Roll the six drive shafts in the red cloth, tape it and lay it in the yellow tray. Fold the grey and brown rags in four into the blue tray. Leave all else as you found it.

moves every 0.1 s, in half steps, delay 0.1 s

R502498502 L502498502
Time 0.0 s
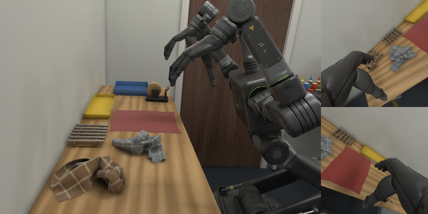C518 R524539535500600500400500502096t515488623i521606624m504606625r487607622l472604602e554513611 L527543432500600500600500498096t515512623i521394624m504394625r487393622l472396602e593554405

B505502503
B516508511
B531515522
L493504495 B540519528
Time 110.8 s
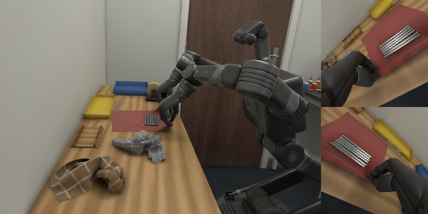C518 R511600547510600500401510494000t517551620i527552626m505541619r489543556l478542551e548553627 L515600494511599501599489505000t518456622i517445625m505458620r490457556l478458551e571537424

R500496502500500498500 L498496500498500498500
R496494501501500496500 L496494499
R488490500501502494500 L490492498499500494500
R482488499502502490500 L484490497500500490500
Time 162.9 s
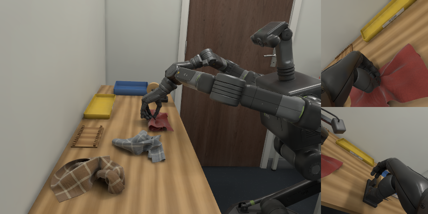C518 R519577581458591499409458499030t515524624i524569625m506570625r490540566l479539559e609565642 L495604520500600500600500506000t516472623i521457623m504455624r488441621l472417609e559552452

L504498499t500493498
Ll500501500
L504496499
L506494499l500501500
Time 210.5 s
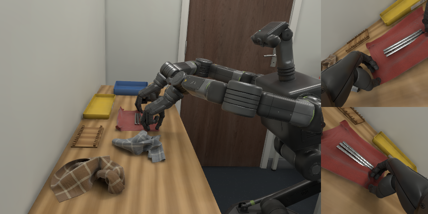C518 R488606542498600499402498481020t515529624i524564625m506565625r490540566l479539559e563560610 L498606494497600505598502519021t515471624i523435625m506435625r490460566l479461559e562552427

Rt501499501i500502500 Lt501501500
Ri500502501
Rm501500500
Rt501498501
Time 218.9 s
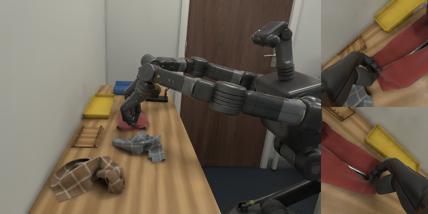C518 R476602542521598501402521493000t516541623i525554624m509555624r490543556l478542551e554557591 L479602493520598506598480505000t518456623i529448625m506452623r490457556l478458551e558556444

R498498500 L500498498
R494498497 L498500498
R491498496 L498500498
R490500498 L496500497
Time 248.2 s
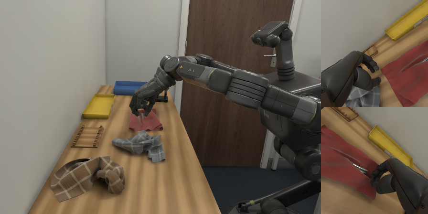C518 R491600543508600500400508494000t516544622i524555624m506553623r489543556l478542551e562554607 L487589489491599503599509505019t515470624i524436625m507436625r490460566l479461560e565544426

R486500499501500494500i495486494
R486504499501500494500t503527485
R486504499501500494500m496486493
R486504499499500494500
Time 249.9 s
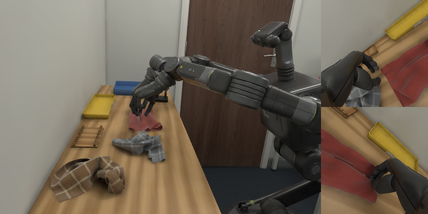C518 R484602543517599501402517494000t515545622i524554625m505553623r490543557l479541552e558555599 L487589489490599503599509505019t515470624i524436625m507436625r490460566l479461560e565544425

Rt499482503i500510501m501512502l500499505
Rt500491501i500504500m500504500r500498503l501499503
Rt500498500r500500502
Rm500499500
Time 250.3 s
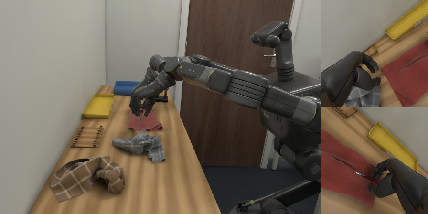C518 R484602543517599501402517494023t515528625i523566626m506566625r490540565l478539559e557555599 L487589489491599503599509505019t515470624i524436625m507436625r490460566l479461560e565544425

hold
R500496500
hold
R498496498
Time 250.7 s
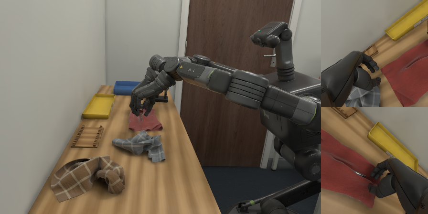C518 R484602543517599501402517494022t515528624i523565625m506565625r490541566l479539559e557555599 L487589489490599503599509505019t515470624i524436625m507436625r490460566l479461560e565544425

R500496498
R500496498
hold
hold
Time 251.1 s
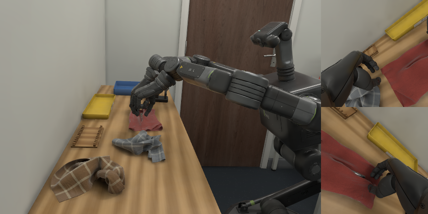C518 R483602543517599501402517494022t515528624i523565625m506565625r490541566l479539559e557555599 L487589489491599503599509505019t515470624i524436625m507436625r490460566l479461560e565544425

hold
R500490502500500502500 L497498504t500498500i500501500m500501500
R499482506501500506500 L490500508500498498500t500493498i500503499m500503499r500500499l500499499
R496472511500500512500 L483502515501498496500t500497500i500501500m500501500r499500500
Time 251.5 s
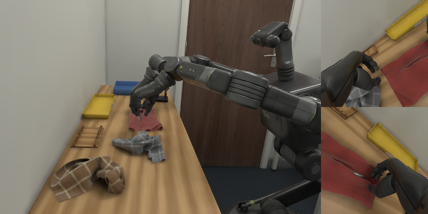C518 R483601543517599501402517494022t515528624i523565625m506565625r490541566l479539559e557555599 L487589490490599503599509505019t515470624i524437625m507436625r490460566l479461560e565544426

R495466517499500516500 L478504520501500494500t500501500r499500500
R494468531499500516500 L476506530499500496500r500500501l501500500e484508552
R496474542498500512500 L479510539499500496500e485508560
R500482555496500509500 L481514547498500498500
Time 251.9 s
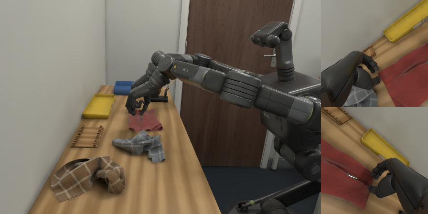C518 R481595547507600501400507494022t515528624i523565625m506565625r490541566l479539559e560553603 L482591494494600503600505506016t515468624i524437625m507437625r490460566l478461559e562546433

R501488563497500508500 L483516550498500498500
R502494565497500506500 L484518552496500497500
R503494564497500506500 L484518552496500497500
R502494553497500506500 L488520545e490536567
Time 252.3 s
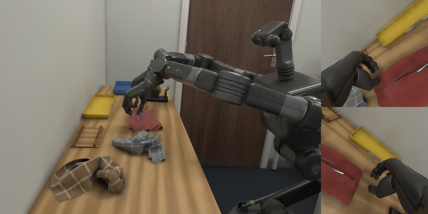C518 R480593560501600498400501494022t515528624i523565625m506565625r490541566l479539559e566555612 L478594505497600501600503506017t515469624i524437625m507437625r490460566l479461559e559549447

R502496543 L494520535498500500500e492542553
R501496529500500502500 L497522526e495540540
R501496518 L498522520
R502496511 L501518514
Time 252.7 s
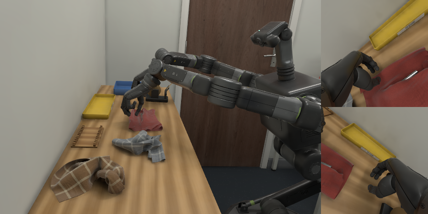C518 R480593570499600497400498494022t515528624i523565625m506565625r490541566l479539559e570556617 L476599513499600500600501506017t515469624i524437625m507437625r490460566l479461559e558556458

R501496506 L502510509
R501496504 L503504505
R502498500
hold
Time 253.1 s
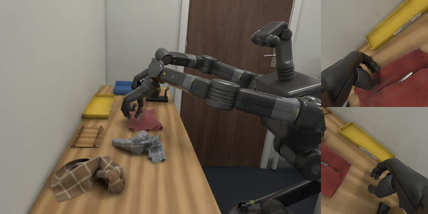C518 R480593572498600497400498494022t515528624i523565625m506565625r490541566l479539559e571557618 L475602516498600500600502506017t515469624i524437625m507437625r490460566l479461559e558558461

hold
hold
hold
L503496496
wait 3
L505500497
L505504497
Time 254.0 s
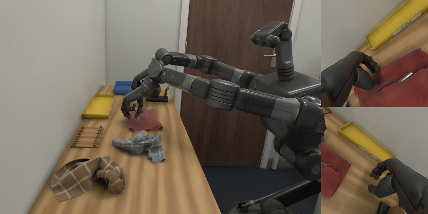C518 R480593572499600497400498494022t515528624i523565625m506565625r490541566l479539559e571557618 L475602516498600500600502506017t515469624i524437625m507437625r490460566l479461559e558558460

L505508497
L506510499
L506510499
L504510499
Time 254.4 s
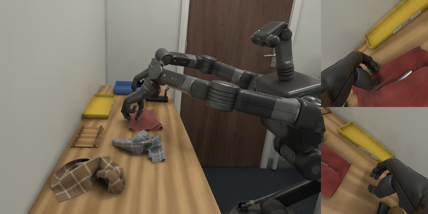C518 R480593572499600497400498494022t515528624i523565625m506565625r490541566l479539559e571557618 L476604515498600500600502506017t515469624i524437625m507437625r490460566l479461559e558559460

L504510499
L504508499
hold
hold
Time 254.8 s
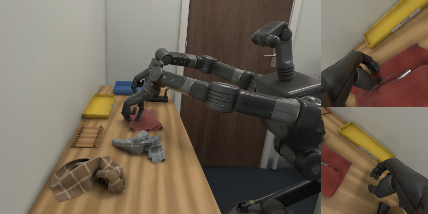C518 R480593572498600497400498494022t515528624i523565625m506565625r490541566l479539559e571557618 L476606515498600500600502506016t515468624i524437625m507437625r490460566l479461559e557560459

hold
L504502499t500497501i500504500m500504500
hold
L504502499t500500501i500501500m500501500
L505504497t501486496i499507498m499507497r500500498l500500499
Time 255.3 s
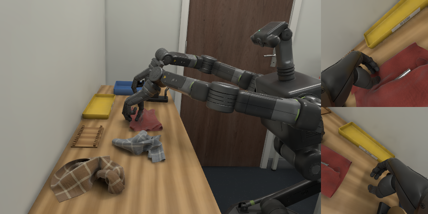C518 R480593572499600497400498494022t515528624i523565625m506565625r490541566l479539559e571557618 L476606516498600500600502506011t515466625i524441625m507440625r490460566l479461559e557560459

Lt503476491i498512496m499512495r500500497l500500497
hold
Lt501490496i499505498m500506498r500500497
L504500499t501496498i499503499m500500501r500500497l501499498
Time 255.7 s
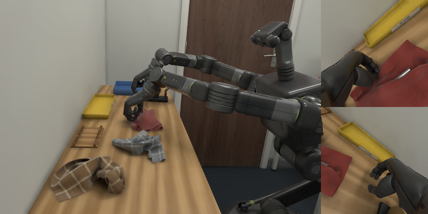C518 R480593572499600497400498494022t515528624i523565625m506565625r490541566l479539559e570557618 L476606515498600500600502506000t516455621i523446624m506449622r490460564l479461557e557560459

Lt500499500i500502500m500499501l501499498
Lt500502500i500501500m500498501r500500497l501499498
Lt499503501m500498501r500500497l500500498
Lt499503501i500500501m500498501r500499498
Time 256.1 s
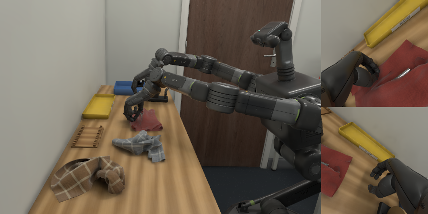C518 R480593572499600497400498494022t515528624i523565625m506565625r490541566l479539559e571557618 L476606515498600500600502506000t516457622i523446624m506447623r490460560l479460554e557560458

L502500498t499503502i500499501
Lt500503501m500498501r500499501l500500501
Lt500500501i500499500m500500501r500500503l500500503
Lt501490496i500504498m500505498l500500502
Lt503479491i498510496m500511495r499499500
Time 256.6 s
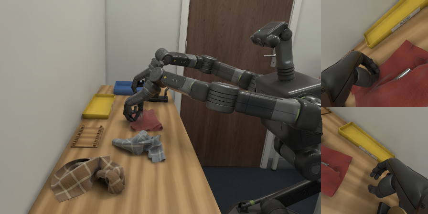C518 R480593572499600497400498494022t515528624i523565625m506565625r490541566l479539559e571557618 L476606515498600500600502506000t515459623i523447625m506445624r490459560l479460554e557560459

Lt504472484i497514493m499514492r499499498l500499498
Lt504474486i497514494r500500497
L502498498r500499497l501499498
Lm497511494r500499497l500499498
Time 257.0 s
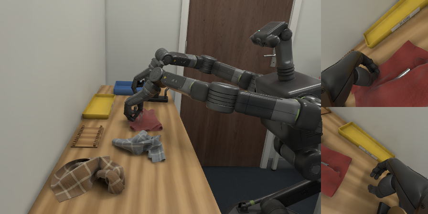C518 R480593572499600497400498494022t515528624i523565625m506565625r490541566l479539559e571557618 L476606516498600500600502506000t516453621i522448624m508450623r490459560l478459554e557560459

Lt503476487i497515493l500499498
Li496515493m497512494r500499498l500500498
hold
Lt502477487i493512495m498512493
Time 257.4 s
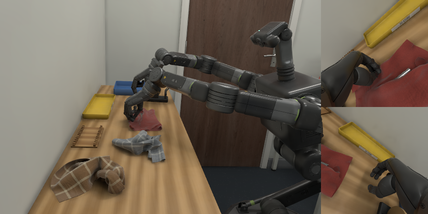C518 R480593572499600497400498494022t515528624i523565625m506565625r490541566l479539559e571557618 L476606516498600500600502506000t517451621i527450624m507450623r490458557l478458552e557560459

L505498497i496515494
Li497516493
hold
hold
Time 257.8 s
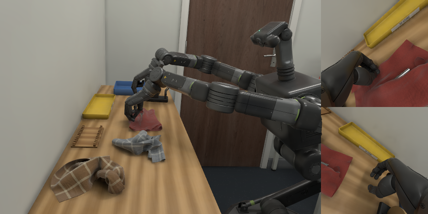C518 R480593572499600497400498494022t515528624i523565625m506565625r490541566l479539559e571557618 L477606516498600500600502506000t514449620i523449625m504452622r490457556l478458551e557560459

Li496514493
hold
L502498498
hold
Li498515492
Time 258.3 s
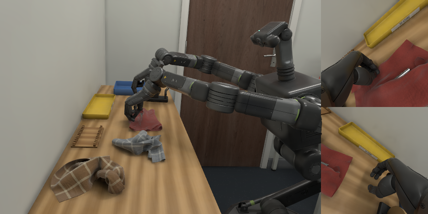C518 R480593572499600497400498494022t515528624i523565625m506565625r490541566l479539559e571557618 L477606516498600500600502506000t514449620i521448625m504452622r490457556l478458551e557560459

hold
L502494498
L502490498i496513494
L504484499
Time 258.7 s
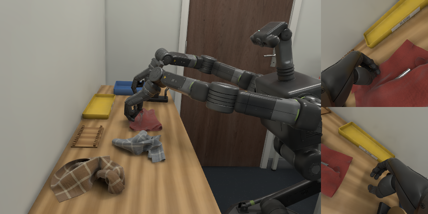C518 R480593572499600497400498494022t515528624i523565625m506565625r490541566l479539559e571557618 L476606516498600500600502506000t515448620i524451624m504452622r490457556l478458551e557560459

L504482499
L502480498
L502480498i497514493
L504482499t503487492i499510496m501507497r500499498l500499498
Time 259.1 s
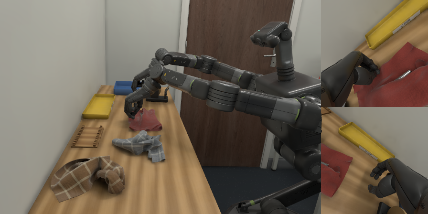C518 R480593572499600497400498494022t515528624i523565625m506565625r490541566l479539559e571557618 L476603516498600500600502506000t514448620i523450624m504452622r490457556l478458551e558559459

L504484499t502495496i500506498m501503499
Lt500504500i502501500m502499501r499499498
L502494498t499510503i500497502m502496503r499499499
Lt498509502r500501502l501501502
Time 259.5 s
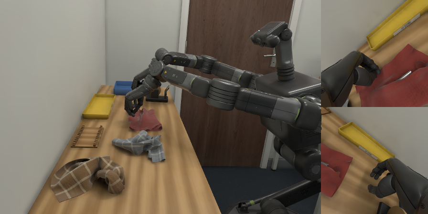C518 R480593572499600497400498494022t515528624i523565625m506565625r490541566l479539559e571557618 L477600516498600500600502506000t515450619i525449625m505452623r490456554l478457549e558557459

Li500498501m500496502r500501504l501502503
Lr500502504l501502504
R499498492t500498500i500502500m500502500 L503496492t497508502i501498501m499494502r500501503l501501503
R495500481 L503496482t497514502i501493501m500488503r500501504l501501503
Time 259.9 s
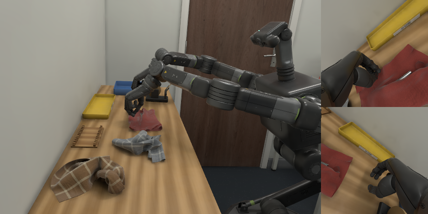C518 R480593572499600497400498494022t515528624i523565625m506565625r490541566l479539559e571557618 L477600516498600500600502506000t516453620i525446627m505452623r490458558l478459553e558557459

R490502464 L502496468502500500500t497520502i501488500m499485502r500501504l500501502
R485504448500500502500 L502494454504500503500t499516502i500487501m501486501l500501506
R483506440 L502494447i500491499r500500502
R481508438 L502492447t501504501i499494499r500500502
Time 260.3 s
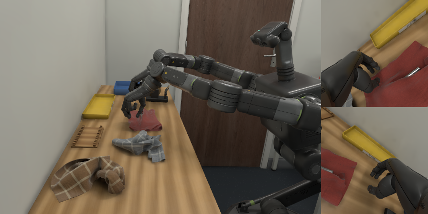C518 R477594564498600496400498494025t515526624i523567625m506567625r490541566l479539559e567557614 L477600509497600501600503506023t513473623i526434628m505435626r490459562l478461557e557557452

R481508440 L501494449502500500500t501501501i499499499r500500502e504496456
R482508442500500502500 L501494449504500501500i499499499r500500502
R485508448 L500496455m500500499r500500502
R489512461 L500502467t501499500i499500499
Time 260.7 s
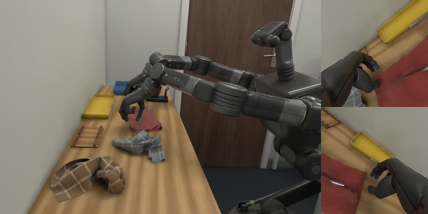C518 R473596551498600496400497494026t515526624i523567625m506567625r490541566l479539559e561557606 L476599498496600503600503506028t514475624i525432626m506432626r490459565l478461560e558556442

R493518472 L500508478t501499500i499501499m501500499r500501501
R495520481 L501510484t501499501
R499516486 L500510488
R500512488 L499508492
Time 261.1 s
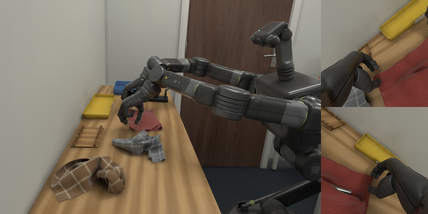C518 R471600546497600496400497494026t515526624i523567625m506567625r490541566l479539559e558558601 L476601494497600503600503506026t515474624i524433625m506432625r490460566l478461560e559558437

R500506490 L501504494
hold
hold
hold
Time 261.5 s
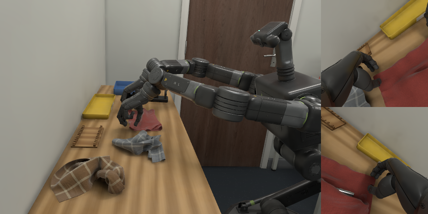C518 R471602545497600496400497494026t515526624i523567625m506567625r490541566l479539559e557559600 L476602493497600503600503506026t515474625i524433625m507432625r490460566l478461560e559558436

hold
hold
L502498500
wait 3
R494500499 L500500498
R486504497 L500502498
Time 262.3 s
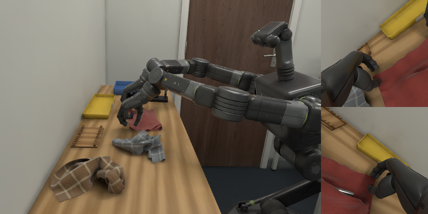C518 R471602545497600496400497494026t515526624i523567625m506567625r490541566l479539559e557559600 L476602494497600503600503506026t515474625i524433625m507432625r490460566l478461560e559558437

R480506496 L498504498502500500500
R482504497 L498504498
R491502496 L501502496
hold
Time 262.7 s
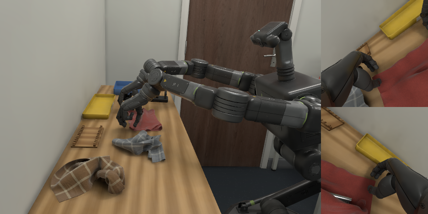C518 R467603544497600496400497494026t515526624i523567625m506567625r490541566l479539559e555560597 L475603493497600504600503506026t515474625i524433625m507432625r490460566l478461560e558559437

hold
hold
R502500498 L502500498
R502502498 L502502498
R502504498 L502506498
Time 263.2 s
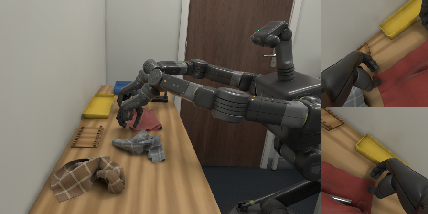C518 R466604544497600496400497494026t515526624i523567625m506567625r490541566l479539559e555560596 L475604493497600504600503506026t515474625i524433625m507432625r490460566l478461560e558560437

R502506498 L504508501
R502508498 L504508499
R502508498 L502508498
R502504498 L502506498
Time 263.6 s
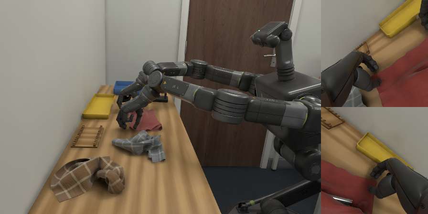C518 R466606544497600496400497494025t515526624i523567625m506567625r490541566l479539559e555561596 L475606493497600504600503506026t515474625i524433625m507432625r490460566l478461560e558560436

R502506500 L502506498
hold
Rt500499500
hold
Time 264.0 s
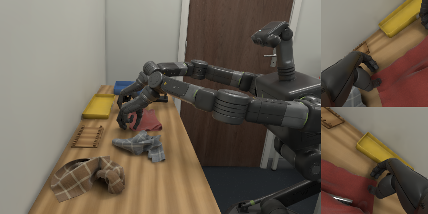C518 R466606544497600496400497494025t515527624i523567625m506567625r490541566l479539559e555561596 L475606493496600504600503506025t515473625i524433625m507432625r490460566l478461560e558561437

hold
R504506499t500502500i500498500m500497500 L502506498t500497500i500502500m500502500
Rt500504500i500495500m500495500 L504506499t500495500i500504500m500504500
R506506499m500495500 L506506499t500495500i500504500m500504500
R506506499i500495500m500496500 L506506499t500495500i500504500m500505500
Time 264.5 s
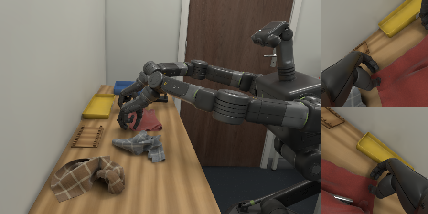C518 R467606544497600496400497494020t515529624i523564625m506564625r490541566l479539559e555561596 L476606493497600504600503506020t515470624i524436625m507435625r490460566l478461560e558561436

R506506499t500503501 L506506499t500499500i499500500m499500500
R506506501 L505506497t501491498i499504499m500504499r500500499l500500499
Rt501499501m500499500 Lt502482494i499509497m499508497r500500497l501500497
Rt502510496i499493498m500492497r500500498l500500499 Lt503477491i499512496m500511495
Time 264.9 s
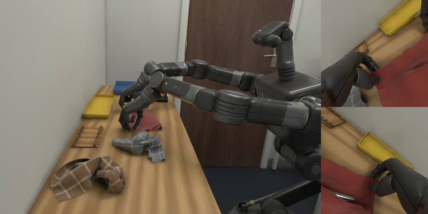C518 R468606544497600496400497494013t515533624i523560625m506561625r490541566l479539559e555561597 L477606493497600504600503506010t515464623i523439625m506438625r490460565l478461559e558561436

Rt502520492i498488496m499488495r500500497l500500497 Lt502484493r500500497
Rt502516494i499491497m499491496l501500497 Lt501490496i499505498m500505498r500500497l501500498
Rt501506498i500496499m500497499r500500497 Lt501493497i499504499m500504499l501500498
Rt500502500i500497500m500500501r500500497l501501498 Lt501495499i499503500m499503500r500500497l500500498
